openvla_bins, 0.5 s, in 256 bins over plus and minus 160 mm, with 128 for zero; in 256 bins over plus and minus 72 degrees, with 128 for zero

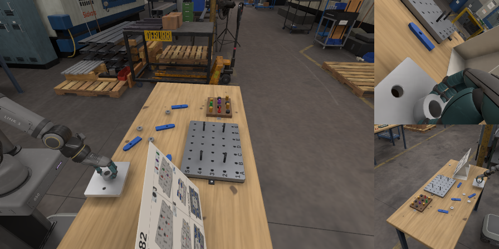R -302 188 697, 1 79 61, 99 6 -9, 31, tips 13 17 105, 20 60 105, 3 61 106. Base. Camera 633, -1 -79 -61

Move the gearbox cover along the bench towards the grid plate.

194 110 168 128 127 127 50 128 128 128 128 128 128 128 128 128 128 128 128
